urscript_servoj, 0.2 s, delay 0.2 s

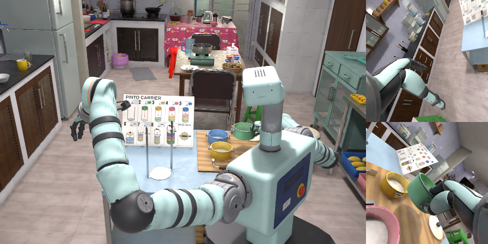R joints -15 53 34 99 89 -56 -4, 394 -589 158, 35 -1 -94, 94 -4 35, 0, tips 13 34 103, 18 44 105, 5 45 105. L joints -9 110 56 98 141 -112 59, 372 418 520, 0 0 -100, -100 0 0, 81, tips 13 10 103, 18 -89 104, 3 -90 105. Torso joints 281. Base. Camera -370 864 988, 59 -68 -43, -74 -67 3
servoj([-0.2692, 0.9282, 0.5999, 1.7262, 1.5508, -0.9792, -0.0667]) # right
rq_move(255) # right
set_thumb([0.013, 0.034, 0.103]) # right
set_index([0.018, 0.044, 0.105]) # right
set_middle([0.005, 0.045, 0.105]) # right
servoj([-0.1487, 1.9157, 0.9841, 1.7122, 2.4653, -1.9517, 1.0301]) # left
rq_move(0) # left
set_thumb([0.013, 0.010, 0.103]) # left
set_index([0.018, -0.089, 0.104]) # left
set_middle([0.003, -0.090, 0.105]) # left
set_torso([0.281])
set_base([0.000, 0.000, 0.0000])

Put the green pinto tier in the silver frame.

servoj([-0.2019, 1.0231, 0.5283, 1.9501, 1.4347, -1.0625, 0.2774]) # right
set_thumb([0.018, 0.065, 0.085]) # right
set_index([0.016, 0.027, 0.096]) # right
set_middle([0.004, 0.027, 0.093]) # right
servoj([-0.1463, 1.9172, 0.9866, 1.7080, 2.4693, -1.9567, 1.0313]) # left
set_torso([0.279])
set_base([0.000, 0.000, -0.0001])
